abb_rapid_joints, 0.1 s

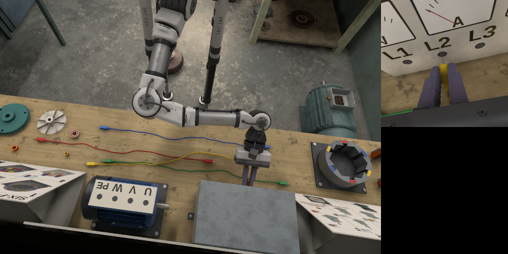R joints 15 67 -98 108 15 -93 -86, 740 312 55, 78 1 -63, 0 -100 -1, 12. Torso joints 675. Camera 966 106 854, -46 -2 -89, -12 99 4
MoveAbsJ [14.9,67.5,-98.5,108.4,15.0,-93.4,-85.7], vmax, fine, tool0;
g_MoveTo 11.8;
Set_torso [675.0];

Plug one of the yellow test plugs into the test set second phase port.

MoveAbsJ [14.9,67.7,-98.2,107.4,15.2,-92.4,-86.2], vmax, fine, tool0;
g_MoveTo 6.2;
